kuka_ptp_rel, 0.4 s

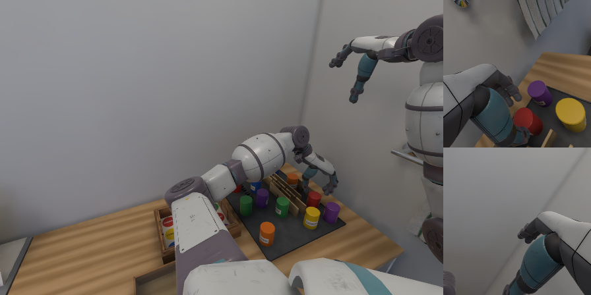R joints 90 -4 -22 109 15 -94 14, 788 99 539, 52 24 -82, 74 35 57, 119, tips 21 -14 152, 30 130 154, 6 130 155. L joints 89 37 -58 86 89 -72 -41, 790 103 109, 0 0 -100, -19 98 0, 55, tips 22 -20 153, 34 -95 154, 9 -95 154. Torso joints 409. Base. Camera 62 257 663, 83 28 -48, 30 -95 -3

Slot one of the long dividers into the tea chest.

R: PTP_REL {A1 0.00, A2 0.01, A3 0.01, A4 0.06, A5 0.01, A6 -0.04, A7 0.01}
L: PTP_REL {A1 -1.64, A2 -0.32, A3 -0.17, A4 -0.88, A5 -0.77, A6 1.29, A7 -1.34}
L: GRIP(44.9)
L: SET_thumb({thumb_x -0.1, thumb_y -5.4, thumb_z 0.0})
L: SET_index({index_x 0.0, index_y 4.7, index_z -0.2})
L: SET_middle({middle_x 0.0, middle_y 5.2, middle_z 0.0})
